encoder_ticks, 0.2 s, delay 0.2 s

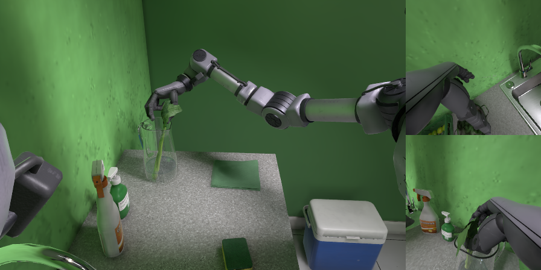R joints 55 42 56 80 -83 -18, 649 -481 1148, 13 59 -80, 94 18 28, 33, tips 15 23 124, 23 71 125, 5 71 125, -11 41 65, -27 38 59. L joints -22 145 69 -23 49 164, 593 425 1385, 0 0 -100, -100 0 0, 96, tips 15 12 123, 26 -105 124, 5 -106 125, -16 -106 122, -40 -102 103. Torso joints 497. Camera 422 448 1608, 8 -87 -49, -100 -8 -2
2674,2525,2691,2953,1103,1845,33,15,23,124,23,71,125,5,71,125,-11,41,65,-27,38,59,1796,3698,2833,1789,2609,3917,96,15,12,123,26,-105,124,5,-106,125,-16,-106,122,-40,-102,103,497

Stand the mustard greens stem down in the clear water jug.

2671,2581,2699,3000,1074,1847,49,15,14,124,24,79,125,5,78,125,-12,41,65,-27,38,59,1796,3698,2834,1789,2609,3918,96,15,12,123,26,-105,124,5,-106,125,-16,-106,122,-40,-102,103,497
